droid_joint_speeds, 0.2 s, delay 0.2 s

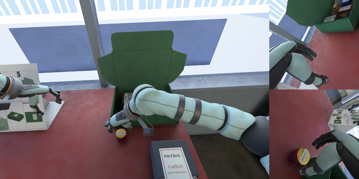R joints 89 27 -64 94 100 -69 -2, 476 120 865, 18 3 -98, -16 99 0, 60, tips 13 3 105, 18 76 106, 3 75 105. L joints 92 115 -76 121 117 -55 23, 476 372 967, 0 0 -100, -94 35 0, 53, tips 13 -7 104, 18 -72 105, 3 -72 105. Torso joints 154. Base. Head 8 24. Camera 216 15 1277, 78 13 -62, 13 -99 -3

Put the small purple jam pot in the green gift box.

[-0.07, -0.02, -0.03, 0.00, -0.08, 0.05, -0.03, 0.26, 0.000, 0.000, 0.000, 0.000, 0.000, 0.000, 0.000, 0.000, 0.000, 0.00, 0.00, 0.00, 0.00, 0.00, 0.00, 0.00, 0.35, 0.000, 0.000, 0.000, 0.000, 0.000, 0.000, 0.000, 0.000, 0.000, 0.000, 0.000, 0.000, 0.00, 0.00, 0.00]
